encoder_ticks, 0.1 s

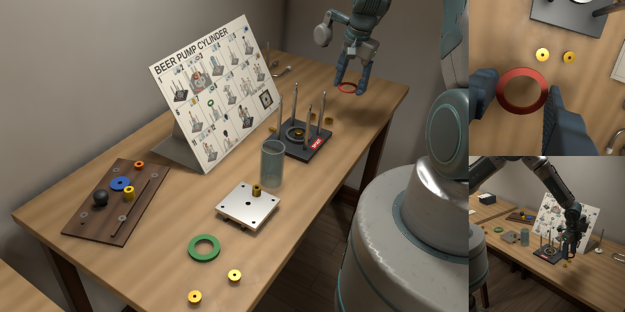R joints 48 44 97 14 33 28, 464 -427 127, 17 0 -99, 98 7 17, 56. Torso joints 265. Base. Camera -9 567 695, 52 -58 -62, -75 -66 0
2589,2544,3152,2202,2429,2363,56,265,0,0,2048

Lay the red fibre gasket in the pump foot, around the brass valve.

2542,2492,3179,2193,2452,2431,50,265,0,0,2048
